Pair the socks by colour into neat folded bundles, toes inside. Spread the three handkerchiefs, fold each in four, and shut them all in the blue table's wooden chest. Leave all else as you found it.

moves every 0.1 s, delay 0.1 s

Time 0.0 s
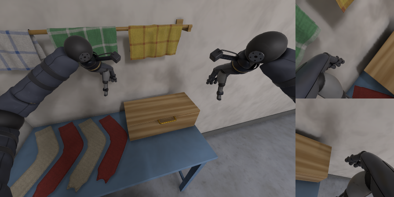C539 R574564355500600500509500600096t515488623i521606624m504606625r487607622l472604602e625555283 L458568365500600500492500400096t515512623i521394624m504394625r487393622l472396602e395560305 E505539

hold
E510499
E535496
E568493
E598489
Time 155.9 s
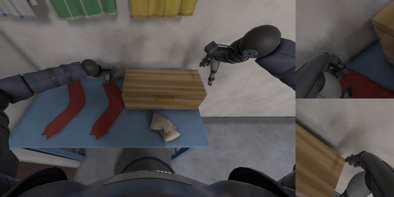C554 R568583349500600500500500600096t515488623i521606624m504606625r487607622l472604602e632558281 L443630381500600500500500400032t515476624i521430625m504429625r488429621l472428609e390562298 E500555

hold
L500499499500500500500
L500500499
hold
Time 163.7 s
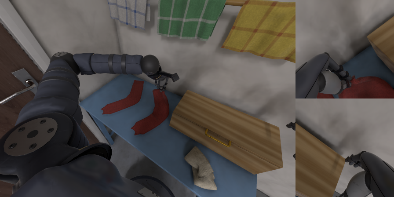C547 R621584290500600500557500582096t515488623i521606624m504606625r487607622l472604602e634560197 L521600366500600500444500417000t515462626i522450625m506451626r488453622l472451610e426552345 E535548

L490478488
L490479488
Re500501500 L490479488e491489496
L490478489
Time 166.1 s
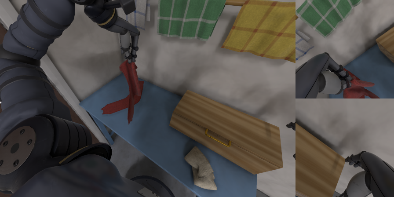C547 R621584290500600500557500582096t515488623i521606624m504606625r487607622l472604602e634560197 L486545348500600500444500417000t515462626i522450625m506451626r488453622l472451610e403540329 E535548

L474496504
L473496505
L473496505
L473497506
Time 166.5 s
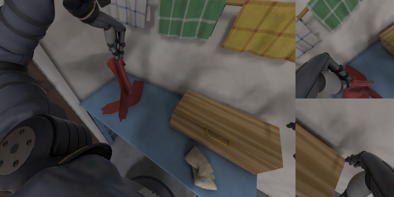C547 R621584290500600500557500582096t515488623i521606624m504606625r487607622l472604602e634560197 L474544350500600500444500417000t515462626i522450625m506451626r488453622l472451610e396544322 E535548

L473498506
L473499506
L474499506
L475500506e490508486
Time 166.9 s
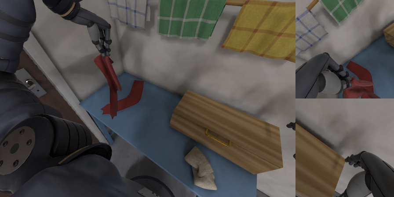C547 R621584290500600500557500582096t515488623i521606624m504606625r487607622l472604602e634560197 L462543352500600500444500417000t515462626i522450625m506451626r488453622l472451610e390547314 E535548

L475501506e492509486
L474502506e493509486
L475502506e493509486
L480501505
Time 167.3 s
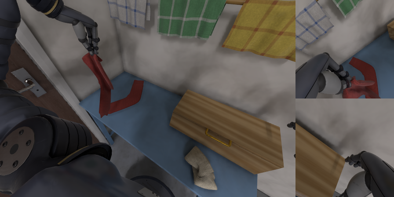C547 R621584290500600500557500582096t515488623i521606624m504606625r487607622l472604602e634560197 L451543355500600499444499417000t515462626i522450625m506451626r488453622l472451610e386550308 E535548

L486502503
L493502501
hold
hold
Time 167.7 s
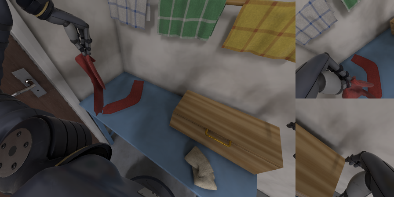C547 R621584290500600500557500582096t515488623i521606624m504606625r487607622l472604602e634560197 L445544356500600500444500417000t515462626i522450625m506451626r488453622l472451610e385552305 E535548

hold
hold
hold
hold
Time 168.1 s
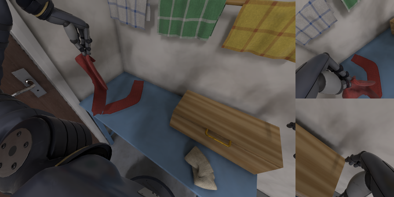C547 R621584290500600500557500582096t515488623i521606624m504606625r487607622l472604602e634560197 L445544356500600500444499417000t515462626i522450625m506451626r488453622l472451610e385552305 E535548

hold
hold
hold
hold
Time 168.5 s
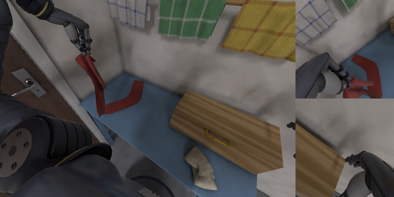C547 R621584290500600500557500582096t515488623i521606624m504606625r487607622l472604602e634560197 L445544356500600500444499417000t515462626i522450625m506451626r488453622l472451610e385552305 E535548

hold
hold
hold
hold
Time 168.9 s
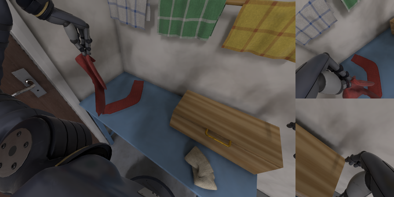C547 R621584290500600500557500582096t515488623i521606624m504606625r487607622l472604602e634560197 L445544356500600500444499417000t515462626i522450625m506451626r488453622l472451610e385552305 E535548

hold
hold
hold
hold
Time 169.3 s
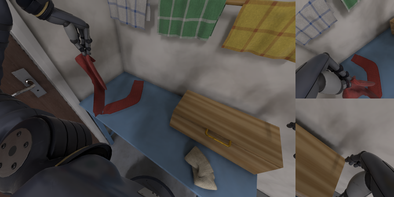C547 R621584290500600500557500582096t515488623i521606624m504606625r487607622l472604602e634560197 L445544356500600500444499417000t515462626i522450625m506451626r488453622l472451610e385552305 E535548

hold
hold
hold
hold
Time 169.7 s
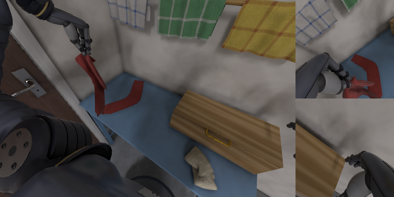C547 R621584290500600500557500582096t515488623i521606624m504606625r487607622l472604602e634560197 L445544356500600500444499417000t515462626i522450625m506451626r488453622l472451610e385552305 E535548

hold
hold
L500500500500502500500
L500500499500504500500
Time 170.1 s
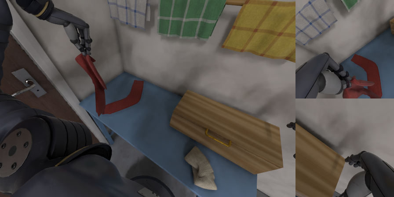C547 R621584290500600500557500582096t515488623i521606624m504606625r487607622l472604602e634560197 L445544356500600500444499417000t515462626i522450625m506451626r488453622l472451610e385552305 E535548

L501500498500507500500
L501500498500509500500
L501500498500510500500
L501499498500510500500
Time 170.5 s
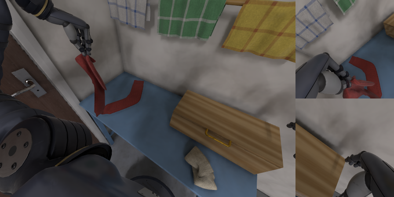C547 R621584290500600500557500582096t515488623i521606624m504606625r487607622l472604602e634560197 L446544355499600500434499425000t515462626i522450625m506451626r488453622l472451610e385552305 E535548

L501499498500510500500
L501500498500511500500
L501500498500511500500
L501500498500510499500
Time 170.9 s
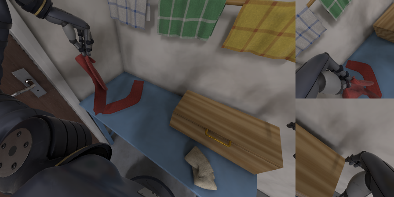C547 R621584290500600500557500582096t515488623i521606624m504606625r487607622l472604602e634560197 L446544354499600500423499436000t515462626i522450625m506451626r488453622l472451610e385552305 E535548

L501500498500510500500
L501500498500511500500
L501500498500511500500
L501500498500511500500
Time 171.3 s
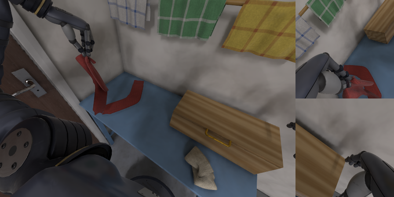C547 R621584290500600500557500582096t515488623i521606624m504606625r487607622l472604602e634560197 L447544354500600500413500450000t514462626i522450625m506451626r488453622l472451610e386552306 E535548

L501500498500511500500
L501500498500511500500
L501500497500511500500
L501500498500510500500
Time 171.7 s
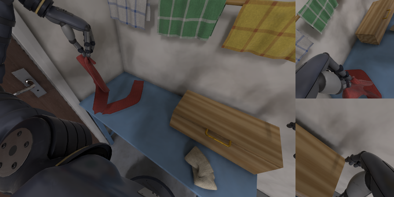C547 R621584290500600500557500582096t515488623i521606624m504606625r487607622l472604602e634560197 L447544353500600500406500465000t514462626i522450625m506451626r488453622l472451610e386551307 E535548

L501499498500510500500
L501499498500511500500
L501500498500511500500
L501500498500511500500
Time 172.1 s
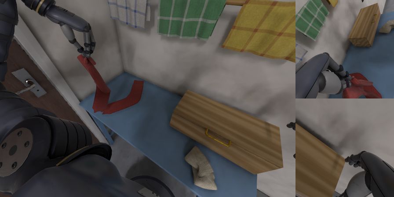C547 R621584290500600500557500582096t515488623i521606624m504606625r487607622l472604602e634560197 L448544352500600500402500481000t514462626i522450625m506451626r488453622l472451610e387550309 E535548

L501500498500511500500
L501500498500511500500
L501500498500510500500
L501500498500510500500
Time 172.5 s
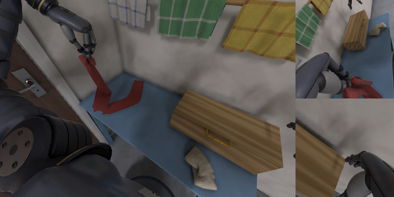C547 R621584290500600500557500582096t515488623i521606624m504606625r487607622l472604602e634560197 L448544351500600501400500498000t514462625i522450625m506451626r488453622l472451610e388549311 E535548

L501500498499511500500
L501500498499511500500
L501500498500510500500
L501500498500510500500
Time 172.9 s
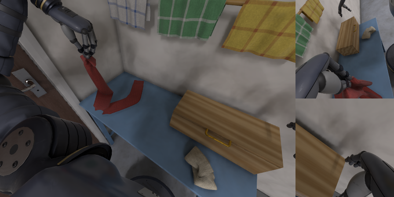C547 R621584290500600500557500582096t515488623i521606624m504606625r487607622l472604602e634560197 L449544350500600500401500513000t514461625i522450625m506451626r488453622l472451610e389549312 E535548

L501499497500510500500
L501500498500509500500
L501500498500508500500
L501500499500506500500
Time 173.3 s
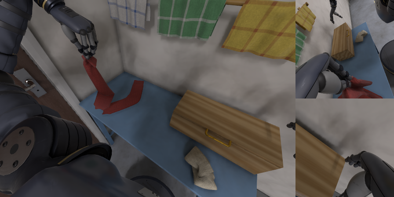C547 R621584290500600500557500582096t515488623i521606624m504606625r487607622l472604602e634560197 L449544349500600500404500529000t514461625i522450625m506451626r488453622l472451610e391548315 E535548

hold
hold
hold
hold
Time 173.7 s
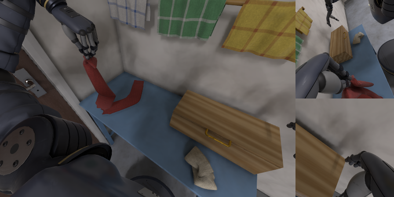C547 R621584290500600500557500582096t515488623i521606624m504606625r487607622l472604602e634560197 L449544349500600500405500532000t514460625i522451625m506451626r488453622l472451610e391547315 E535548

hold
hold
hold
hold
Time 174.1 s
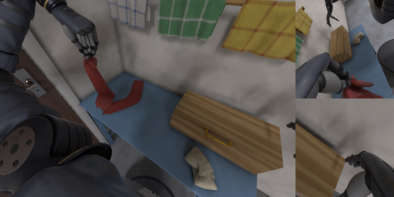C547 R621584290500600500557500582096t515488623i521606624m504606625r487607622l472604602e634560197 L449544349500600500405500532000t514460625i522451625m506451626r488453622l472451610e391547315 E535548

hold
hold
hold
hold
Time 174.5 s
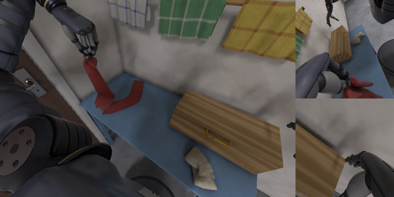C547 R621584290500600500557500582096t515488623i521606624m504606625r487607622l472604602e634560197 L449544349500600500405500532000t514460625i522451625m506451626r488453622l472451610e391547315 E535548

hold
hold
hold
hold
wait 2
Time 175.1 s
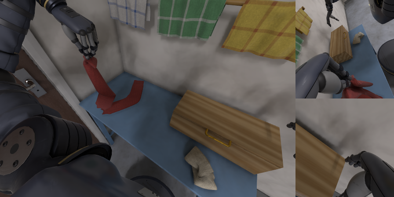C547 R621584290500600500557500582096t515488623i521606624m504606625r487607622l472604602e634560197 L449544349500600500405500532000t514460625i522451625m506451626r488453622l472451610e391547315 E535548

hold
hold
hold
hold
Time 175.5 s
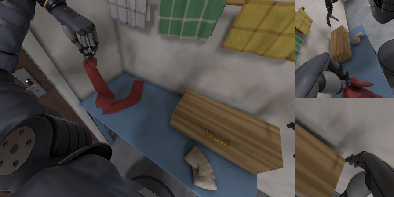C547 R621584290500600500557500582096t515488623i521606624m504606625r487607622l472604602e634560197 L449544349500600500405500532000t514460625i522451625m506451626r488453622l472451610e391547315 E535548

hold
L498501498500504500500
L495504496500508500500
L494506496500511500500
L493508496500513500500
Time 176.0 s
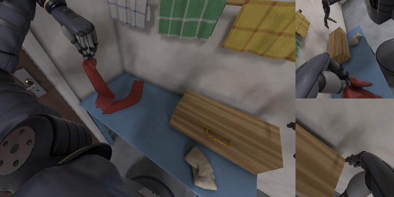C547 R621584290500600500557500582096t515488623i521606624m504606625r487607622l472604602e634560197 L448545348500600500408500540000t514460625i522451625m506450626r488453622l472451610e391548315 E535548

L494509497500512500500
L496509499500510500500
L498510500500507500500
L499510501500503500500
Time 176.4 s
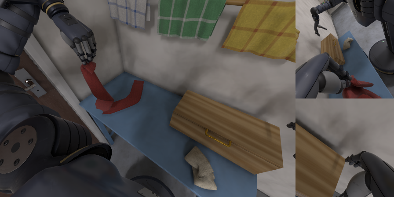C547 R621584290500600500557500582096t515488623i521606624m504606625r487607622l472604602e634560197 L446549347500600500416500555000t514460625i522451625m506450626r488453622l472451610e390548314 E535548

L501511503500501500500
L503512506
L504513508
L505513509
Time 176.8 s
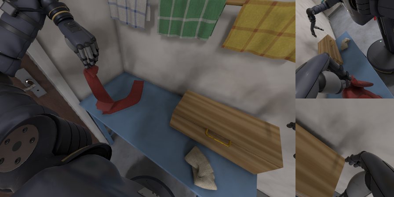C547 R621584290500600500557500582096t515488623i521606624m504606625r487607622l472604602e634560197 L446554349500600500417500556000t514460625i522451625m506450626r488453622l472451610e390548313 E535548

L506512509
L506511509500499500500
L505511509500498500500
L506511510501497500500
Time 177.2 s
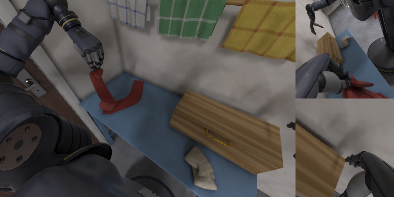C547 R621584290500600500557500582096t515488623i521606624m504606625r487607622l472604602e634560197 L449560353500600500417500555000t514460625i522451625m506450626r488453622l472451610e390548314 E535548

L506511510501496500500
L506511510500495500500
L506511510500494500500
L506510511500493500500
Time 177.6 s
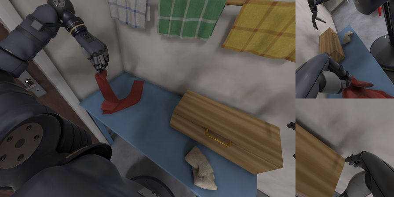C547 R621584290500600500557500582096t515488623i521606624m504606625r487607622l472604602e634560197 L451565358500600500413500550000t514460625i522451625m506450626r488453622l472451610e391548315 E535548

L506509510500492499500
L506509509500492499500
L505509509501493500500
L505509509501493500500
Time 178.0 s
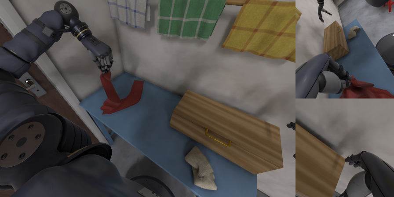C547 R621584290500600500557500582096t515488623i521606624m504606625r487607622l472604602e634560197 L454569362500600500408500539000t514460625i522451625m506450626r488453622l472451610e391548315 E535548

L505508508500492500500
L504508508500492500500
L503507507500493500500
L503507507500492500500
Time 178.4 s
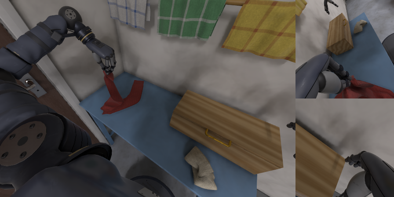C547 R621584290500600500557500582096t515488623i521606624m504606625r487607622l472604602e634560197 L456573366500600500404500528000t514460625i522451625m506450626r488453622l472451610e391548315 E535548

L504507507501491500500
L504507507501491500500
L504507507500491499500
L503507507500491499500
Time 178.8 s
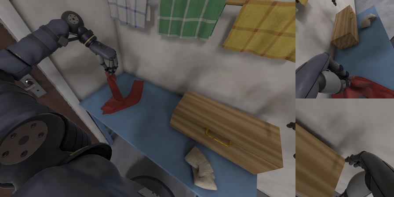C547 R621584290500600500557500582096t515488623i521606624m504606625r487607622l472604602e634560197 L457576369500600500401500515000t514460625i522451625m506450626r488453622l472451610e390548315 E535548

L503506506500490500500
L503506506500490500500
L503506506500489500500
L503506506500489500500
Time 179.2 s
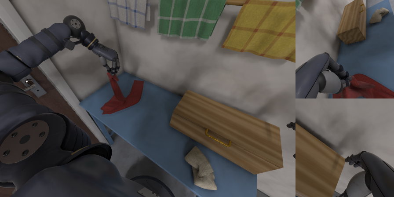C547 R621584290500600500557500582096t515488623i521606624m504606625r487607622l472604602e634560197 L459579372500600500400500500000t514459625i522452625m506450627r488453622l472451610e390548313 E535548

L503506505500489500500
L503506505500488500500
L502505505501487500500
L502504505501487500500
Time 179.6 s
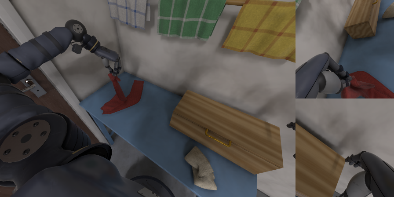C547 R621584290500600500557500582096t515488623i521606624m504606625r487607622l472604602e634560197 L460582375500600500402500482000t513459625i522452625m506450627r488453622l472451610e389548312 E535548

L502504505500487500500
L502505505500487500500
L502504505500487500500
L502503504500487499500
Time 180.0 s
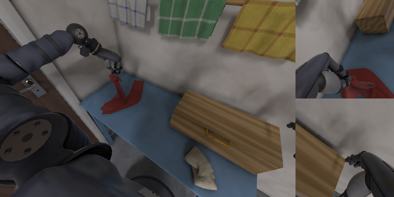C547 R621584290500600500557500582096t515488623i521606624m504606625r487607622l472604602e634560197 L461584377500600500407500462000t513458625i522452625m506450627r488453622l472451610e388548310 E535548

L501503502500489499500
L500502502500492500500
hold
hold
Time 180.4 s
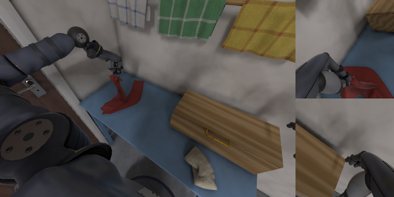C547 R621584290500600500557500582096t515488623i521606624m504606625r487607622l472604602e634560197 L461585378501600500414501449000t513458625i522452625m506449627r488453622l472451610e387548310 E535548

hold
hold
hold
L501498499500497500500
L502496498500494500500
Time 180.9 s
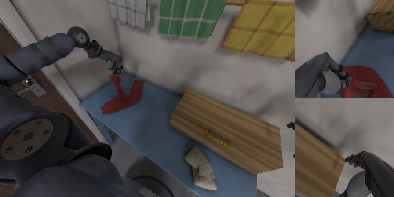C547 R621584290500600500557500582096t515488623i521606624m504606625r487607622l472604602e634560197 L462585378501600500415501448000t513458625i522452625m506449627r488453622l472451610e387548309 E535548

L503494496500492500500
L504493495500490501500
L505494495500489501500
L506495496500489500500
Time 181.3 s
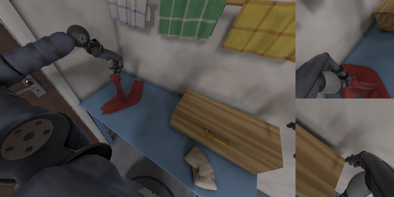C547 R621584290500600500557500582096t515488623i521606624m504606625r487607622l472604602e634560197 L463582377500600500423500436000t513458625i522452625m506449627r488453622l472451610e387547309 E535548

L506496496500489500500
L505497496500489500500
L505497496500489500500
L505498496500489500500
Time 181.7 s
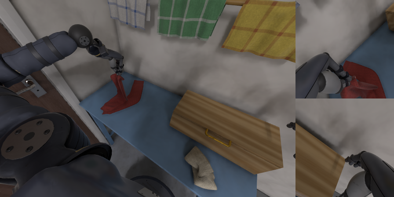C547 R621584290500600500557500582096t515488623i521606624m504606625r487607622l472604602e634560197 L466581375500600500435500424000t513458625i522452625m506449627r488453622l472451610e387547309 E535548

L505499497500489500500
L505499497500489500500t507464480
L505499496500490500500
L505499497500489500500t507467481
